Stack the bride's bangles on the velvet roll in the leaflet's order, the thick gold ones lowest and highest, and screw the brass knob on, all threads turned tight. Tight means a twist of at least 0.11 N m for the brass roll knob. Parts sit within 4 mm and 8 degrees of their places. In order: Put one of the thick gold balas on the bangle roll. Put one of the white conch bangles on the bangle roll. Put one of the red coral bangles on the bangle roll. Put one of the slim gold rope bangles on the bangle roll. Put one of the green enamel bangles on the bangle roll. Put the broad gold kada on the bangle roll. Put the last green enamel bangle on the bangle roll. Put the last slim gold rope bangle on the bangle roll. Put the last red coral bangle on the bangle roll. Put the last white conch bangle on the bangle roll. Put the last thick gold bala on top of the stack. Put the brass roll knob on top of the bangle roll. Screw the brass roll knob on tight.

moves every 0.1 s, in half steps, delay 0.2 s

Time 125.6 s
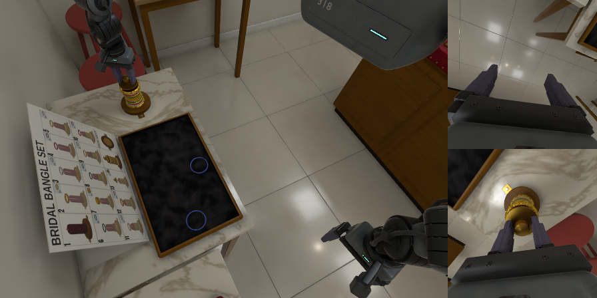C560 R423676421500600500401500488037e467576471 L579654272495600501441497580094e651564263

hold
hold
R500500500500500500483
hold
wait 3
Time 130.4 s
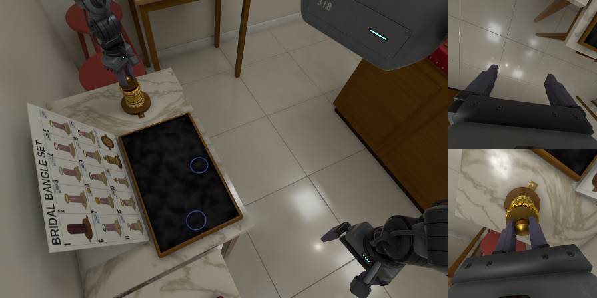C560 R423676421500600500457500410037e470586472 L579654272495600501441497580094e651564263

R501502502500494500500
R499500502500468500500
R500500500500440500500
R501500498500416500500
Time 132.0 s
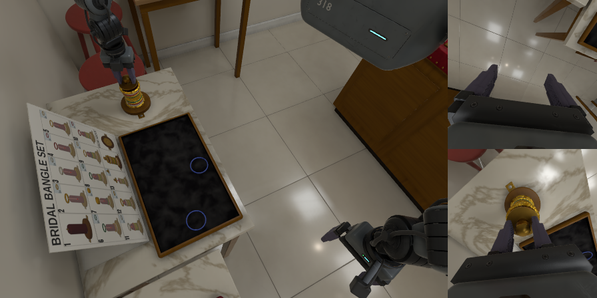C560 R423676421500600500596500527037e469581472 L579654272495600501441497580094e651564263

R500500500500396500500
R500500500500396500500
R500500500500396500500e496486499
R500500500500396500500
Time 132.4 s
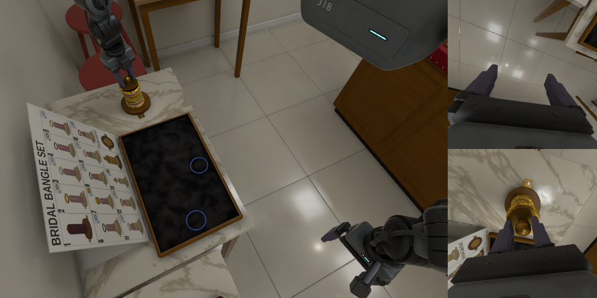C560 R424677421500600500548500588037e468580471 L579654272495600501441497580094e651564263

R500500500498394499500
R500500500500394500500
R499500502500396500500
R500500500500396500500
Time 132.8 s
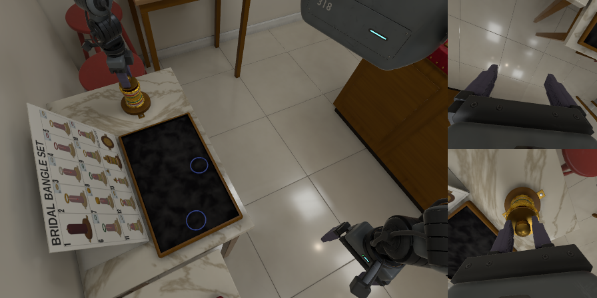C560 R424677421500600500471500596037e468578471 L579654272495600501441497580094e651564263

R500500500500394500500
R500500500500394500500
R500500500500398500500
R500498500500410500500
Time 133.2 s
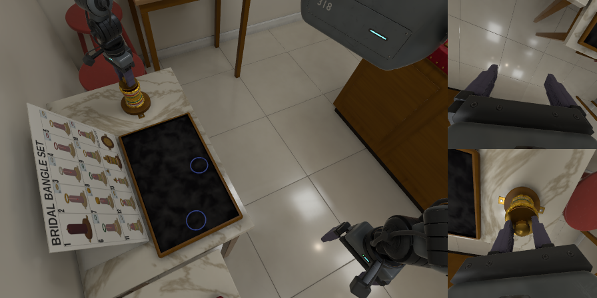C560 R423677421500600500411500546037e467577471 L579654272495600501441497580094e651564263

R500500500501426498500
R500500500501456498500
hold
R500500500
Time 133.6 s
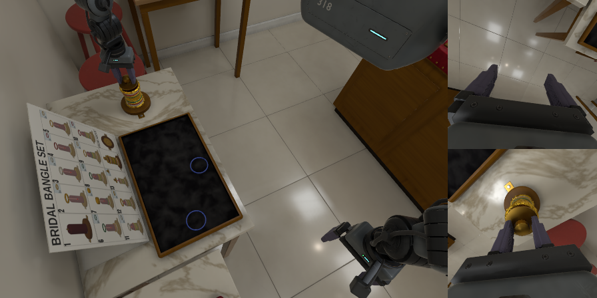C560 R423677421500600500401500486037e467577471 L579654272495600501441497580094e651564263

hold
R500500500500500500483
hold
hold
hold
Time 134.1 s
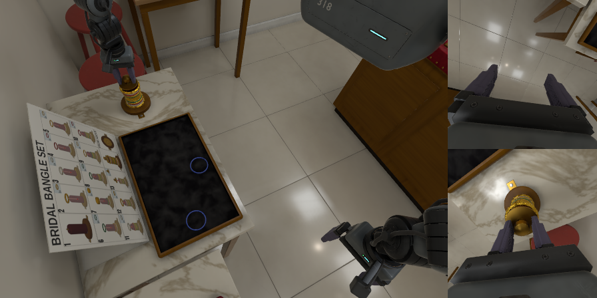C560 R423676421500600500401500483037e467577471 L579654272495600501441497580094e651564263

hold
hold
R498500499499506502492
R498500499499532502500
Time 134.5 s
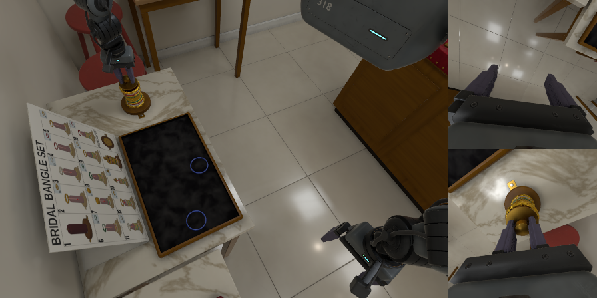C560 R424676421501600501401501483027e467577471 L579654272495600501441497580094e651564263

R498500499499560502500
R498500499500584500500
R498500499500598500500
R498500499499604502500
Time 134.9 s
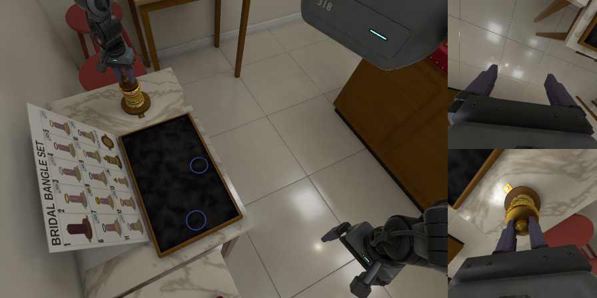C560 R424676421500600500403500524027e467577471 L579654272495600501441497580094e651564263

R498500499499606502500e498498499
R498500499500606500500
R498500499500604500500
R498500499502604501500
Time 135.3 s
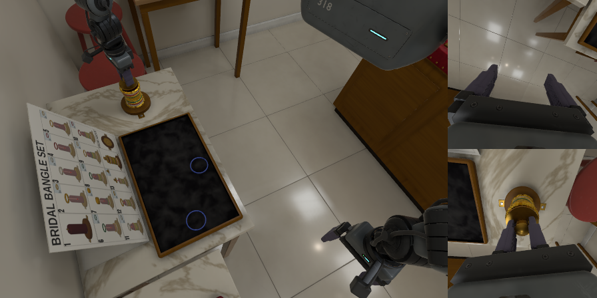C560 R424677421500600500449500586027e467578471 L579654272495600501441497580094e651564263

R498500499502606501500
R498500499500606500500
R498500499500606500500
R498500501502604501500
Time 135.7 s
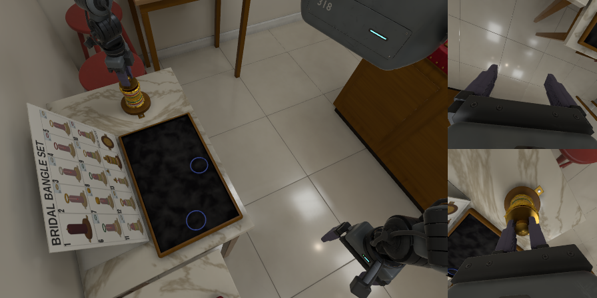C560 R424677421500600500526500597027e468579471 L579654272495600501441497580094e651564263

R498500501502604501500
R498500501502606501500
R498500501502606501500
R498500501500606500500
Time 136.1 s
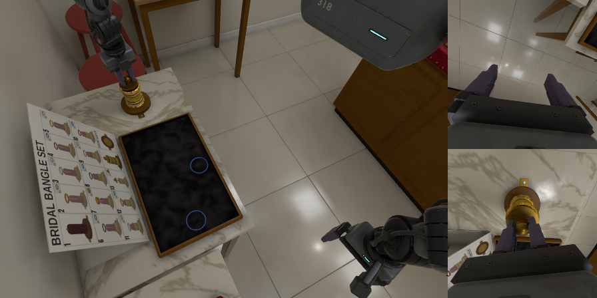C560 R424677421500600500587500549027e468581472 L579654272495600501441497580094e651564263

R498500501500606500500
R498500501502604501500
R498500499502604501500
R498500499500606500500
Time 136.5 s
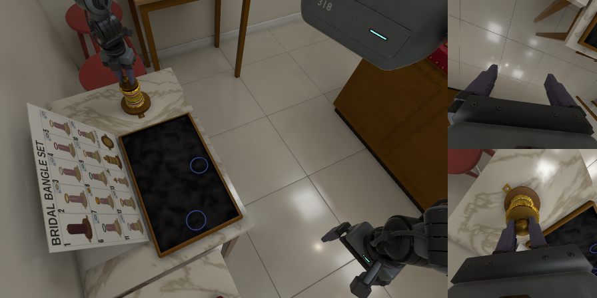C560 R424677421500600500596500472027e469583472 L579654272495600501441497580094e651564263

R498500499500606500500e500498500
R498500499500606500500
R498502499500606500500
R498502499500604500500
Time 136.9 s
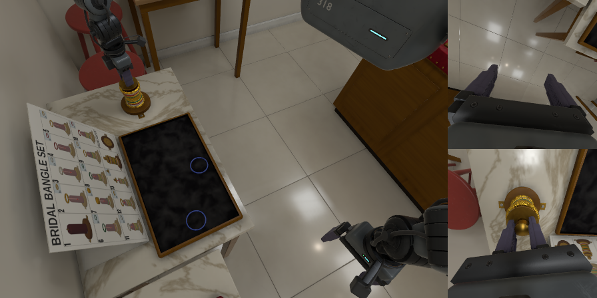C560 R424677421500600500547500412027e469583472 L579654272495600501441497580094e651564263

R500502500500602500500
R500502500502592501500
R498500499502576501500
R498500499500544500500
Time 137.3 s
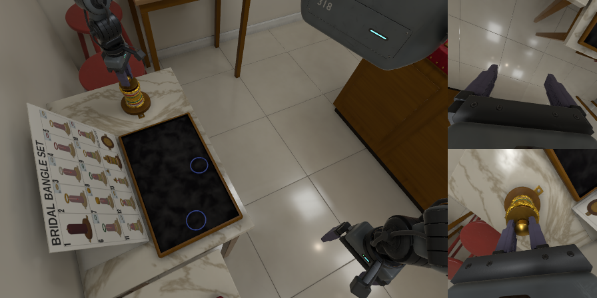C560 R424677421500600500474500404027e470585472 L579654272495600501441497580094e651564263

hold
hold
R498500499499500502510
hold
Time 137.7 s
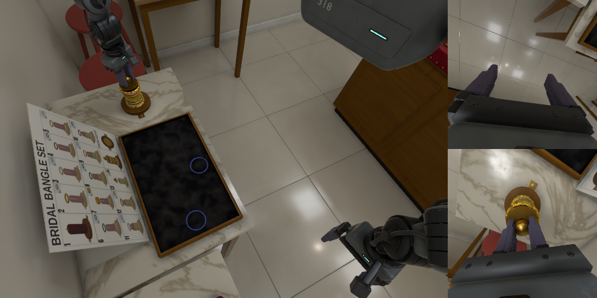C560 R424677421501600500455500411027e470586472 L579654272495600501441497580094e651564263

hold
hold
hold
hold
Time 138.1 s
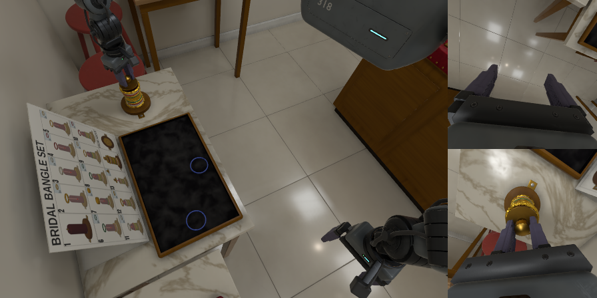C560 R423677421500600500455500411037e470586472 L579654272495600501441497580094e651564263

R502502501501494498500
R502500501500468500500
R501500498500438500500
R500500500500416500500
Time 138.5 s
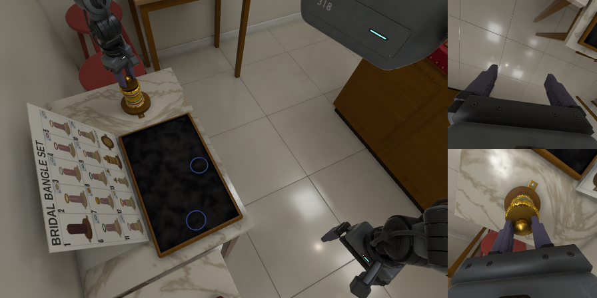C560 R423677421500600500465500407037e470585472 L579654272495600501441497580094e651564263

R500500500500402500500
R499500502500396500500
R500500500500394500500
R500500500500396500500
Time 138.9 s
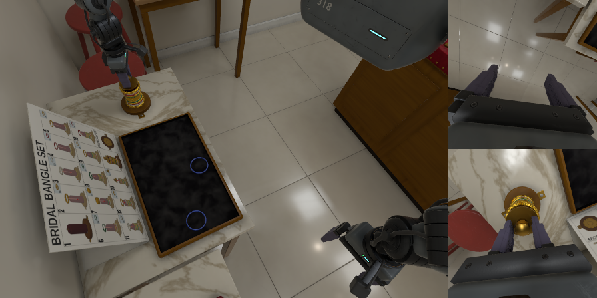C560 R423677421500600500534500406037e470584472 L579654272495600501441497580094e651564263

R500500500500396500500
R500500500500394500500
R500500500500394500500
R500500500500396500500
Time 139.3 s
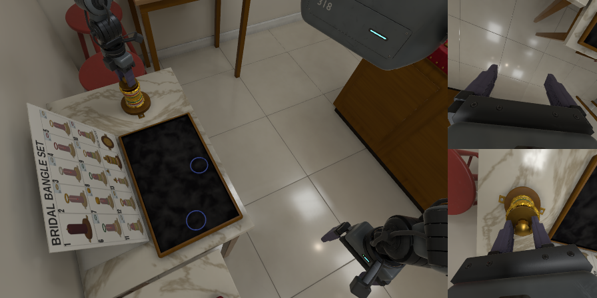C560 R423677421500600500591500458037e469583472 L579654272495600501441497580094e651564263

R500498500500396500500
R500500500500394500500e494484498
R500500500500394500500
R498500499500396500500
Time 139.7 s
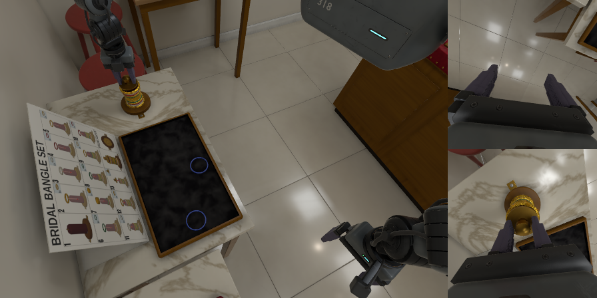C560 R424677421500600500593500536037e468581471 L579654272495600501441497580094e651564263

R499500502500396500500
R500500500500394500500
R500500500500394500500
R501500498498396499500
